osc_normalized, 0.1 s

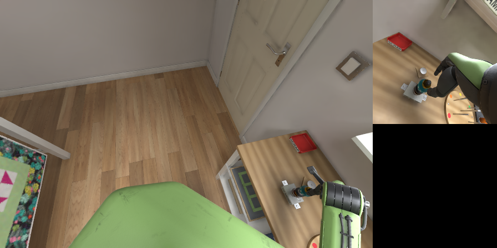R 426 -360 158, 0 0 -100, 68 -73 0, 27, tips 15 18 125, 15 76 125, 7 44 74, -10 40 66. Base. Camera 108 34 789, 44 26 -86, 51 -86 0

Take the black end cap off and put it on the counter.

[0.002, 0.007, -0.022, 0.001, 0.001, 0.023, 0.43, 0.000, 0.000, 0.000, 0.000, 0.000, 0.000, 0.000, 0.000, 0.000, 0.000, 0.000, 0.000, 0.000, 0.000, 0.000]
